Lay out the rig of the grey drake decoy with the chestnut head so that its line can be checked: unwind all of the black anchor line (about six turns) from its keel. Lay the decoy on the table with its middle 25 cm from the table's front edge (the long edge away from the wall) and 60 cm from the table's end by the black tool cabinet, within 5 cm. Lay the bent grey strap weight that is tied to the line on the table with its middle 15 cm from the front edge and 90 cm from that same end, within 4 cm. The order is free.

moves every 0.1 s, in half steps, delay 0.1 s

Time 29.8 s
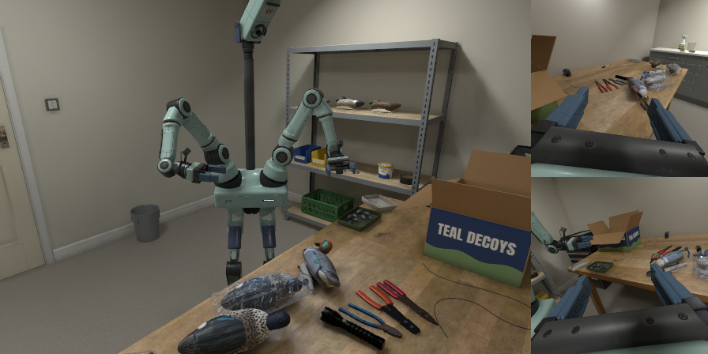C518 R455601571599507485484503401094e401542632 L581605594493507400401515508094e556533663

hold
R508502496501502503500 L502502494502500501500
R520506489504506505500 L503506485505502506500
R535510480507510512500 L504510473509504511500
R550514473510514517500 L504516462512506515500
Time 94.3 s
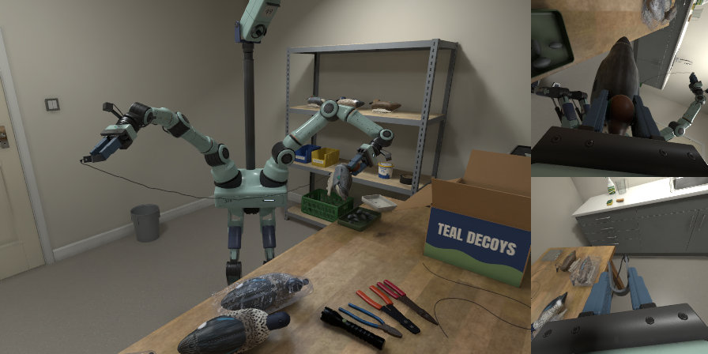C518 R375560492471543414407509536030e403557613 L595606603429553454454415474038e580549671

R544468503502490504500 L565456464481458507500e500500517
R548468504501490503500 L562452462480460508500
R554470503501488503500 L560448461477460509500
R561468503501488503500 L559444460476462510500
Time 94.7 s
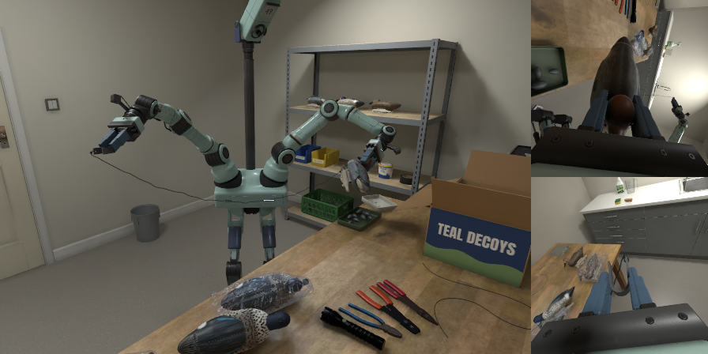C518 R383554493476543413405507530030e405554614 L607598597442544432463411473038e580549674

R568472500501488503500 L558440457473462511500
R576470498501486503500 L558436454473464511500
R583472498501486503500 L556432453473464511500
R590472499499484502500 L556428453473466511500
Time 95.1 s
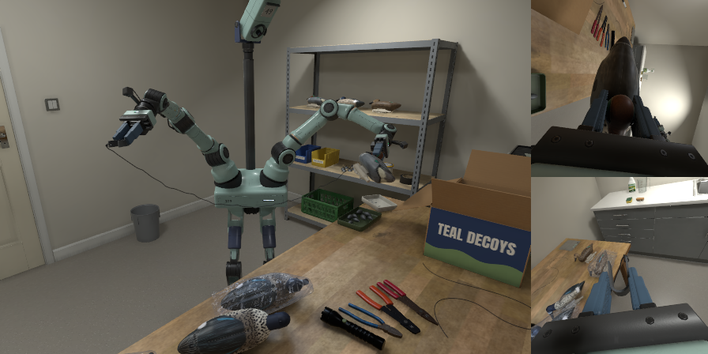C518 R395549493482543412403505523030e408552614 L617588589458530414474405480038e580549675

R596472497497484501500 L554424452471466511500
R604472496496482502500 L555420451471466511500e501502503
R610474495496482502500 L555416448471466511500e502502501
R617476495496480502500 L558410447471464511500
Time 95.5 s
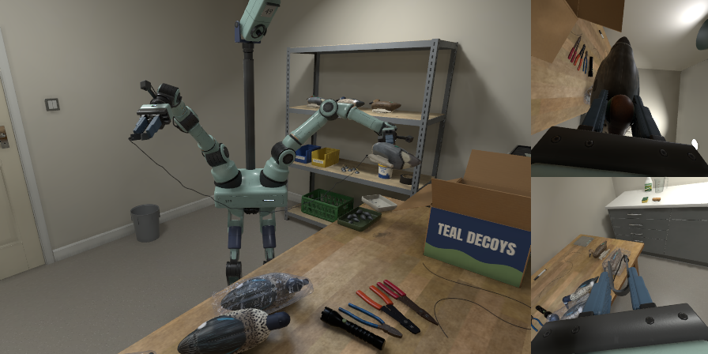C518 R412544493490542410401504513030e413551614 L627575581476512404483402492038e580549675

R623478494496480502500 L559404446472464510500
R630482494493480503500 L557400444472466510500
R635484493492480502500 L554398445474466509500
R637488494492480502500 L549400449474468509500
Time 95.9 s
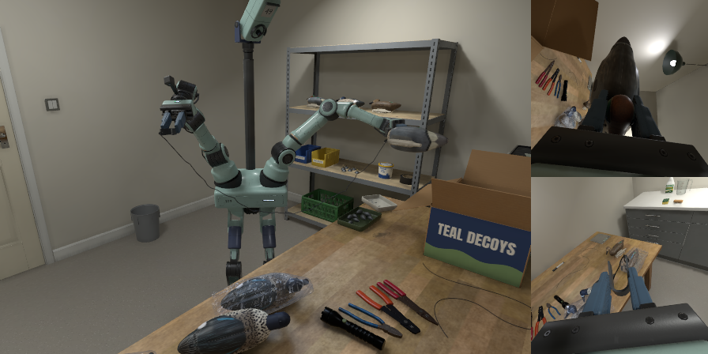C518 R434540492500539408400503501030e419550612 L638559571497495400489401505038e579548674

R639494495492478502500 L543402452477470509500
R637502494492480502500 L533410452480474508500
R637510494492480502500 L523416452482478509500
R634518494492480502500e555512487 L509430455486482507500
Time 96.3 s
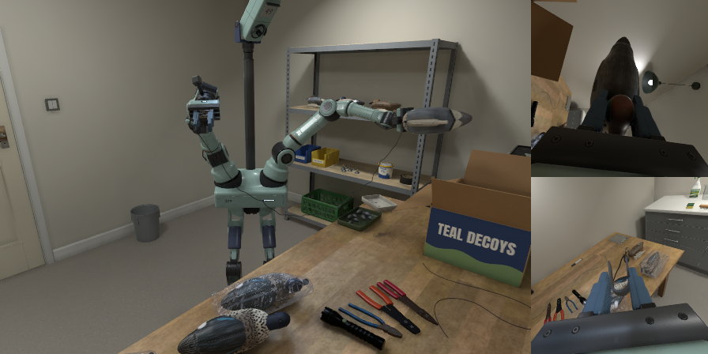C518 R458540491511535407401502489030e427551610 L645542563516483403493401516038e579548669

R626524496493482503500e554514488 L498444457488488507500
R608528498496484502500e547514488 L487462462
R583526498497488501500e535514488 L483478469494498501500
R550518498e520508492 L487490479
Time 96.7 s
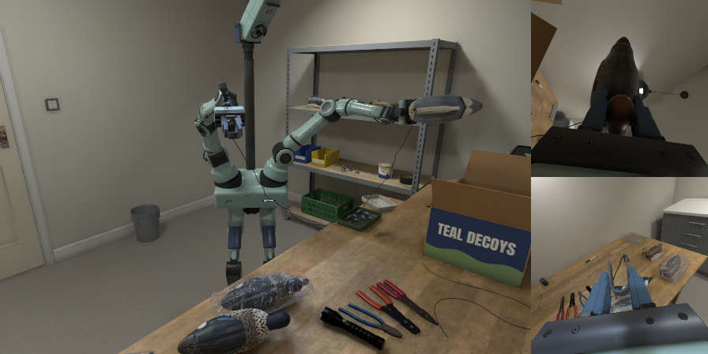C518 R480544490521532408402500478030e437554607 L645534555523479405496402521038e579549665

R523510499 L492496490497500501500
hold
R499500502 L499498502496500499500
hold
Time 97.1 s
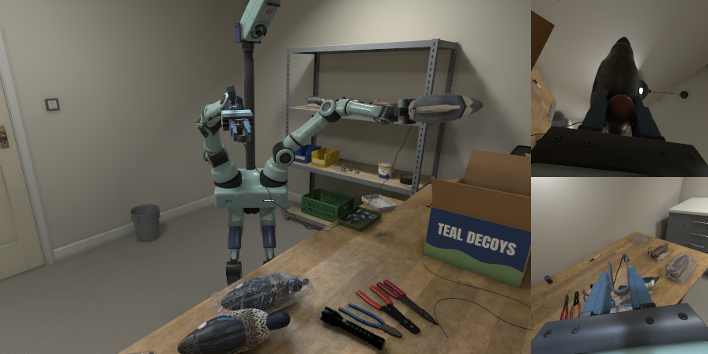C518 R484546490523531408403500476030e439555606 L644533554524479405496402521038e579549664

L502498501
hold
L500496500
hold
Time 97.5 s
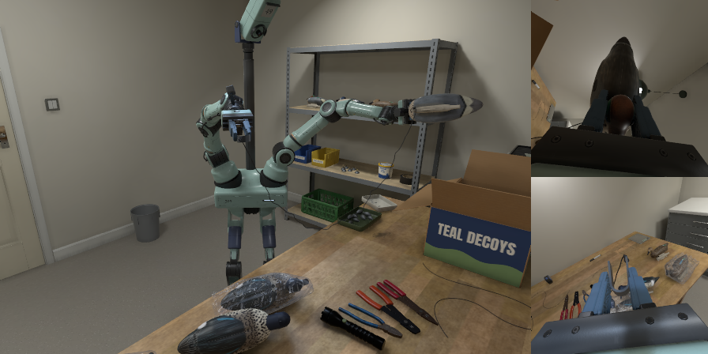C518 R484546490523532408403500476030e439554606 L644533554524478405495403522038e579549664

hold
hold
hold
hold
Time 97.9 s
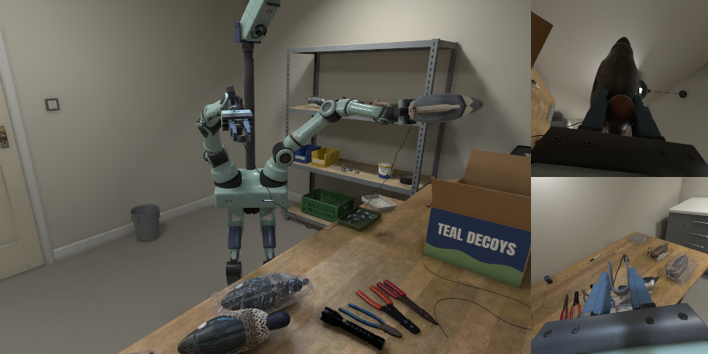C518 R484546490523532408403500476030e439554606 L644533554524478405495403522038e579549664

hold
hold
hold
hold
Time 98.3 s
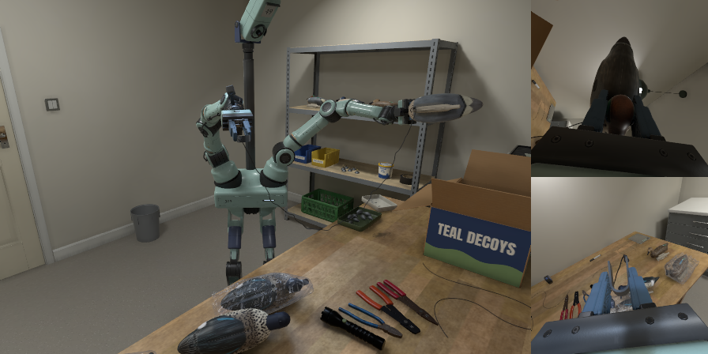C518 R484546490523532408403500476030e439554606 L644533554524478405495403522038e579549664

hold
hold
R522516500502498501500 L486508488499502497500
R544534499503494502500 L470520477502506497500
R570562499506492502500 L445540463505512496500
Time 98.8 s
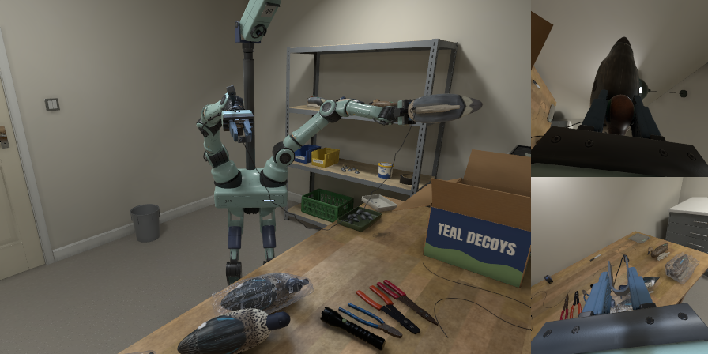C518 R486547490523532408403500476030e439555606 L643534553523478405494403522038e579549664

R583580498508490503500 L429556454508516496500
R593592502511488502500 L414568452511520495500
R596598505511488502500 L409574453512522493500e506508495
R596600507511488502500 L410578458512520493500e508508496
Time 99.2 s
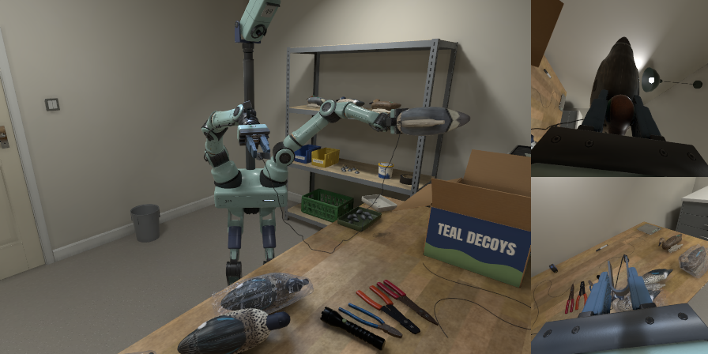C518 R500561490528537412405500470030e445559604 L630544545513483402494401516038e579549663

R595602509508488503500 L412582462512520493500e509510497
R591604511508488503500 L416588467511518495500e511512495
R588606513508488503500 L419594474512518496500e513516495
R585610514508488503500 L429606483512516496500e518522498
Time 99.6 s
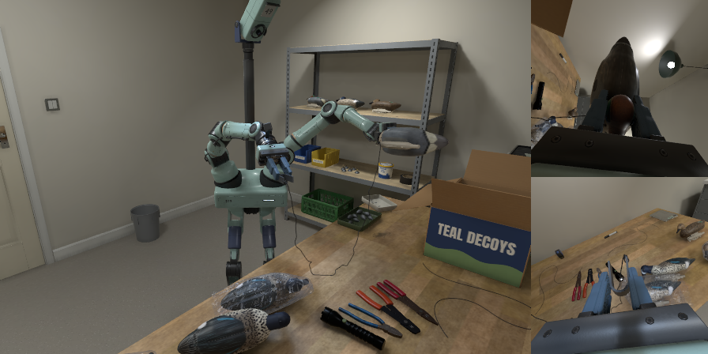C518 R517579491534542416407500463030e452565601 L615559538501491400491401509038e580550662

R579612515508490503500 L441616494513514495500e522526500
R572612515506490502500 L454628503515510496500e528532502
R565612515506490502500 L466632508515508496500e529538503
R554614513506490502500 L475636515515504496500e534542504
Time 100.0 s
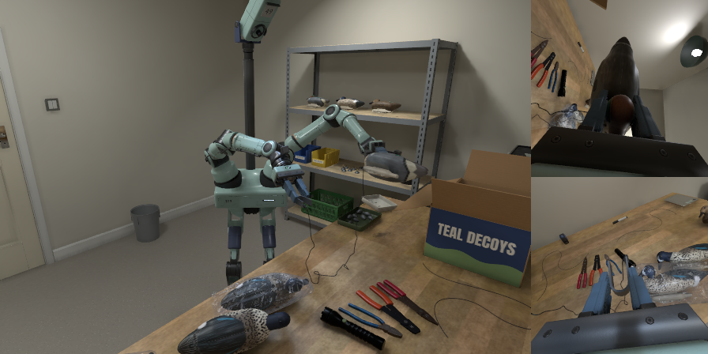C518 R530599494538546420410500457030e460574599 L605580537493501400489401500038e583554662

R548616511505490503500 L482636519513504495500e534548504
R539616507505492503500 L488636521513502495500e535552502
R530622506505492503500 L493638522512502493500e535558502
R516622501503494502500 L495634521510502492500e536564498
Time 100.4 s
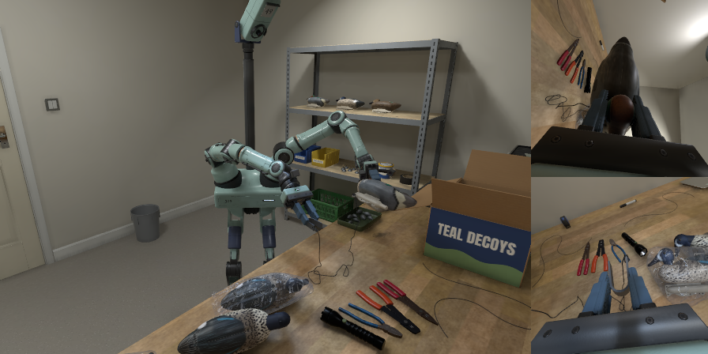C518 R539619496542550424412500452030e465584597 L602604540491510401485401491038e589562662

R504626498503494502500 L498634521508502488500e536568498
R489630495503494502500 L499632516507502486500e533574494
R477630494503494502500 L499628512507502483500e528576490
R466622494503492502500 L498616506505502482500e523572487
